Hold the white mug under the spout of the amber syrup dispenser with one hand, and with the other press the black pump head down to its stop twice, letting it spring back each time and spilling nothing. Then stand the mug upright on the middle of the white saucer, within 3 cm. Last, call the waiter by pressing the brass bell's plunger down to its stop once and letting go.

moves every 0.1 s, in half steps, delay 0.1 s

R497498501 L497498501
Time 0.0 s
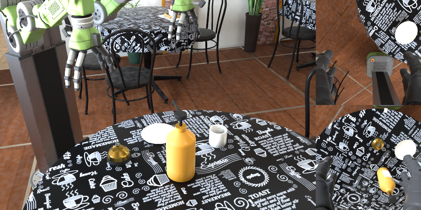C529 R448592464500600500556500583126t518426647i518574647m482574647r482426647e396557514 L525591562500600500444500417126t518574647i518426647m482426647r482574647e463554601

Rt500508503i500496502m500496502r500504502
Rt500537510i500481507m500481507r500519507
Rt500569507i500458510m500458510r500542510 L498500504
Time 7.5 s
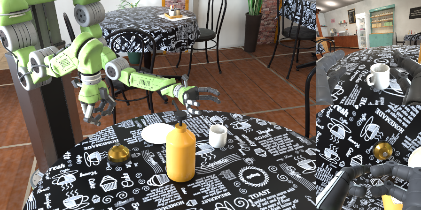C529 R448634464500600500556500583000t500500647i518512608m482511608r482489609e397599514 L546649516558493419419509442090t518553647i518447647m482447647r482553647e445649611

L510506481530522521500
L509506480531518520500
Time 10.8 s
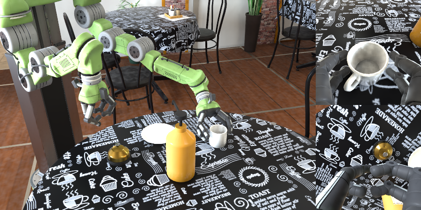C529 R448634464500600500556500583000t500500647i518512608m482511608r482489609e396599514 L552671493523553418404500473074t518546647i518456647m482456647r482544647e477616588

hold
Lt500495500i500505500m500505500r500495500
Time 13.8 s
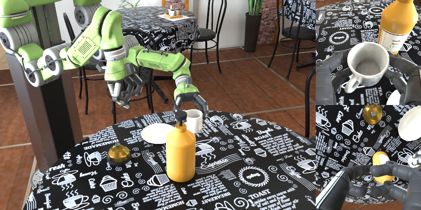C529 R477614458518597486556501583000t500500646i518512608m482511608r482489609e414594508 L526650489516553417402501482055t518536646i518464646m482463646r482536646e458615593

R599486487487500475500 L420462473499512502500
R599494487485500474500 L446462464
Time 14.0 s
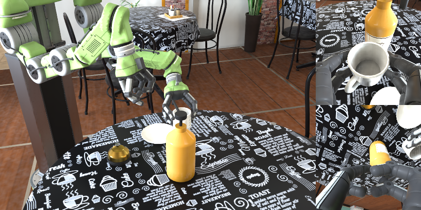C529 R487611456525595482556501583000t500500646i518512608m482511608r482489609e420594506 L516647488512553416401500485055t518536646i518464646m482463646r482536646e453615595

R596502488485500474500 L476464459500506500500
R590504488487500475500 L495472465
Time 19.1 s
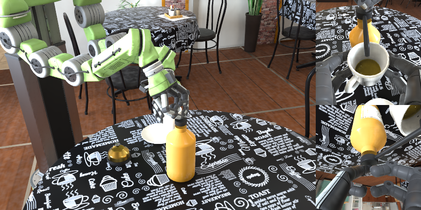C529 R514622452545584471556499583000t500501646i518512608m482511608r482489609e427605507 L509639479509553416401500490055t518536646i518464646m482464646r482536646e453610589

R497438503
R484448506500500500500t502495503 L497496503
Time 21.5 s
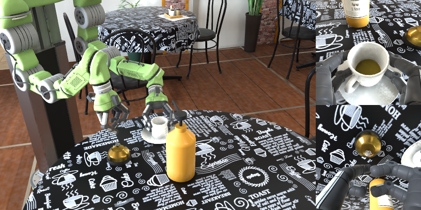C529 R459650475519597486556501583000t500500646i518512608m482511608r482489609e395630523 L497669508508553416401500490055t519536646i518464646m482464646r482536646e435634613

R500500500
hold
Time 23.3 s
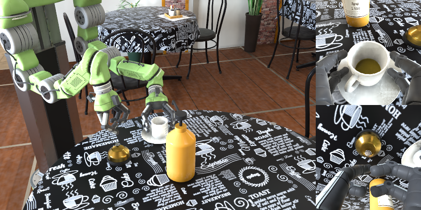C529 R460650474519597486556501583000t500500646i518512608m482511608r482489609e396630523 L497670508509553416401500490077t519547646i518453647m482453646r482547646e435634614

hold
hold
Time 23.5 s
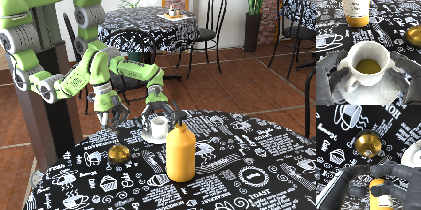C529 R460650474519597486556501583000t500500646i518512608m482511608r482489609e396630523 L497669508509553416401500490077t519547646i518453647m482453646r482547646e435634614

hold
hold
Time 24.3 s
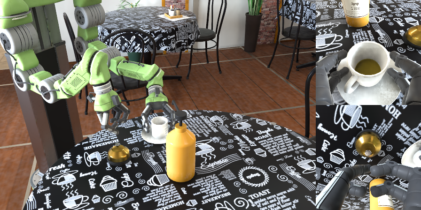C529 R460650474519597486556501583000t500500646i518512608m482511608r482489609e396630523 L497670508508553416401500490077t519547646i518453647m482453646r482547646e435634613

R495514502e494508504 L496454524t500508500i500491500m500492500r500508500
R495524502e491512505 L495434533i500494500
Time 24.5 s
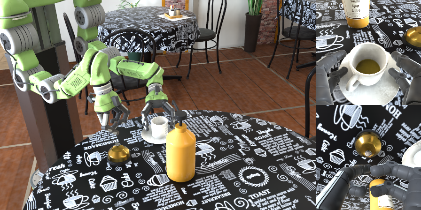C529 R460651474519597486556501583000t500500646i518512608m482511608r482489609e395630523 L497667509509553416401500490087t519552646i518449647m482449646r482551647e435635614

R495528502 L495420537r500503500
R497532501 L494416539i500499500
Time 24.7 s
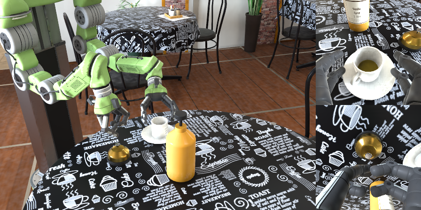C529 R459655474519597486556501583000t500500646i518512608m482511608r482489609e394632524 L497657514509553416401500490093t519555646i518445647m482445646r482555647e433631617

R499532502 L494416539
R499528502 L496430531
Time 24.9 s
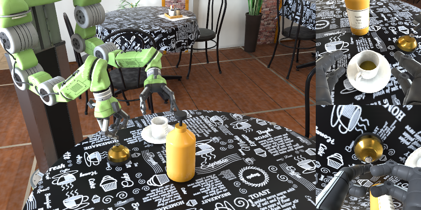C529 R459657474519597486556501583000t500500646i518512608m482511608r482489609e394634524 L496651517509553416401500490094t519555646i518445647m482445646r482555647e432630618

R499526502 L497450523
R500522500 L497474512
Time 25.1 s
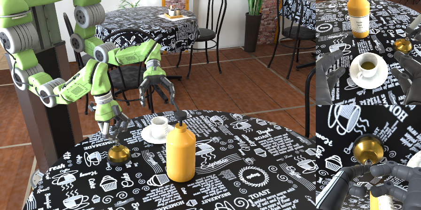C529 R459660475519597486556501583000t500500646i518512608m482511608r482489609e393636525 L496644520509553416401500490094t519555646i518445647m482445646r482555647e432630619

R500518500
R499510502t500500501
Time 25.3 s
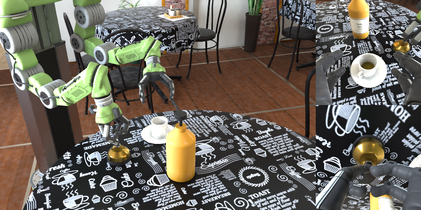C529 R459662474519597486556501583000t500501646i518512608m482511608r482489609e393637525 L496642521509553416401500490094t519555646i518445647m482445646r482555647e432631619

Le515558489
Rt500498502 Le514558488
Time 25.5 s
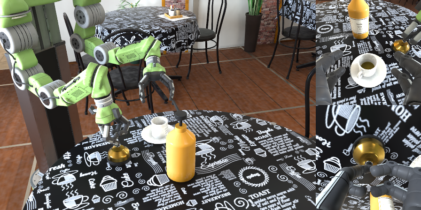C529 R459662474520597485556501583000t500502646i518512608m482511608r482489609e393638525 L496642521509553416401500490094t519555646i518445647m482445646r482555647e432630619

R499508502 Le514558488
Le514558488
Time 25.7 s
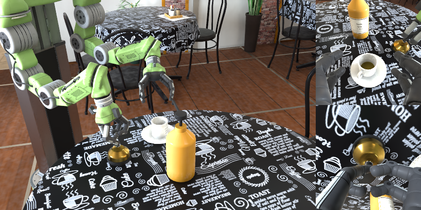C529 R459662474520597485556501583000t500502646i518512608m482511608r482489609e393638525 L496642521509553416401500490094t519555646i518445647m482445646r482555647e432630619

Rt501497502
hold
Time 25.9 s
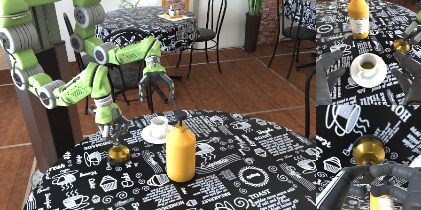C529 R459662474520597485556501583000t499502646i518512608m482511608r482489609e393638525 L496642521509553416401500490094t519555646i518445647m482445646r482555647e432631619

Rt501496502
hold
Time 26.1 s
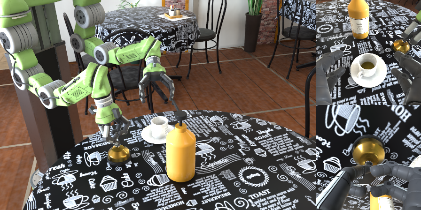C529 R459662474520597485556501583000t500502646i518512608m482511608r482489609e393638525 L496642521509553416401500490094t519555646i518445647m482445646r482555647e432631619

hold
R497480501t501495502 L500500500
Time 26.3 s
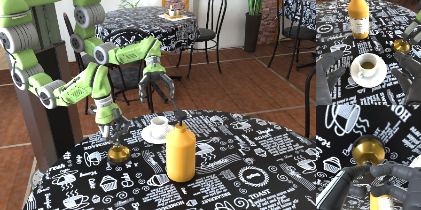C529 R459662474520597485556501583000t500501646i518512608m482511608r482489609e393638525 L496642521509553416401500490094t519555646i518445647m482445646r482555647e432631619

R497450501
R500418500
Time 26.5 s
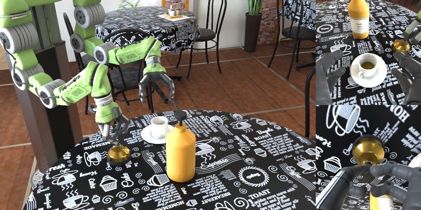C529 R459660474519597486556501583000t500499647i518512608m482511608r482489609e393637525 L496642520508553416401500490094t519555646i518445647m482445646r482555647e432631619

R499404502t500501500
R499412502t500503499
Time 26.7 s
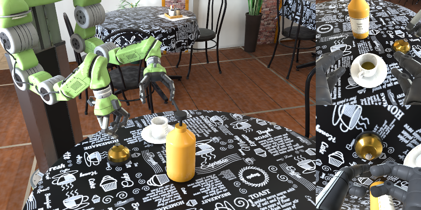C529 R459651474520597486556501583000t501497648i518512608m482511608r482489609e394632524 L496642520508553416401500490094t519555646i518445647m482445646r482555647e432631619

R499436502
R499466502 L499498502
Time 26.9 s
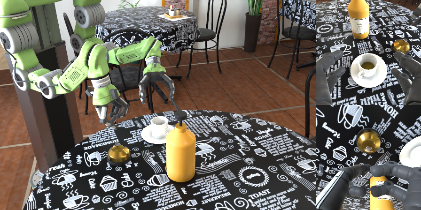C529 R459643474520597486556501583000t501499647i518512608m482511608r482489609e396625523 L496642521509553416401500490094t519555646i518445647m482445646r482555647e432631619

hold
hold
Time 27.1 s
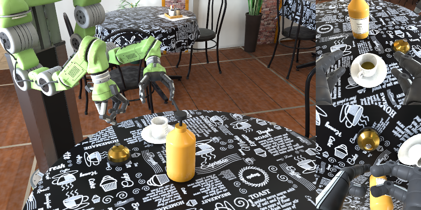C529 R459640474519597486556501583000t501500647i518512608m482511608r482489609e396622522 L496642521508553416401500490094t519555646i518445647m482445646r482555647e432631619

hold
hold
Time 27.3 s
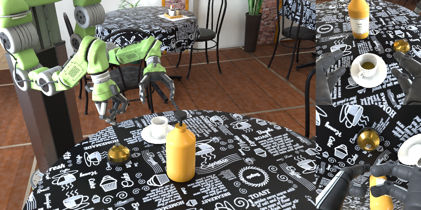C529 R459640474519597486556501583000t501500647i518512608m482511608r482489609e396622522 L496642520508553416401500490094t519555646i518445647m482445646r482555647e432630619

hold
hold
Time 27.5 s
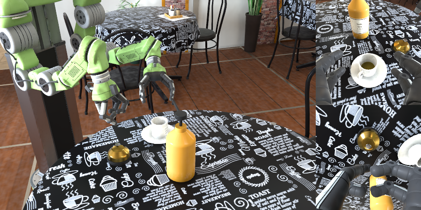C529 R459640474519597486556501583000t501500647i518512608m482511608r482489609e396622523 L496642521508553416401500490094t519555646i518445647m482445646r482555647e432630619

hold
hold
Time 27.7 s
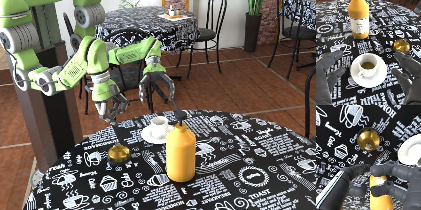C529 R459640474519597486556501583000t501500647i518512608m482511608r482489609e396622523 L496642521508553416401500490094t519555646i518445647m482445646r482555647e432630619

hold
hold
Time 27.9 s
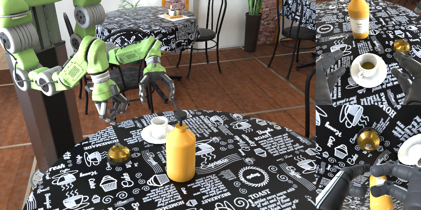C529 R459640474519597486556501583000t501500647i518512608m482511608r482489609e396622523 L496642521508553416401500490094t519555646i518445647m482445646r482555647e432630619

hold
hold
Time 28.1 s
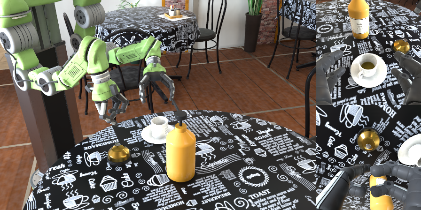C529 R459640474519597486556501583000t501500647i518512608m482511608r482489609e396622523 L496642521508553416401500490094t519555646i518445647m482445646r482555647e432630619

hold
hold
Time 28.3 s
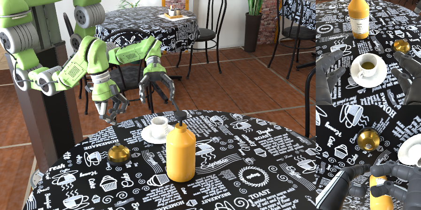C529 R459640474519597486556501583000t501500647i518512608m482511608r482489609e396622523 L496642521508553416401500490094t519555646i518445647m482445646r482555647e432630619

hold
hold
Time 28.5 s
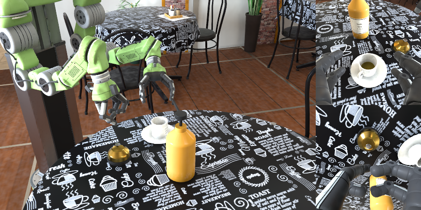C529 R459640474519597486556501583000t501500647i518512608m482511608r482489609e396622523 L496642521508553416401500490094t519555646i518445647m482445646r482555647e432630619

done
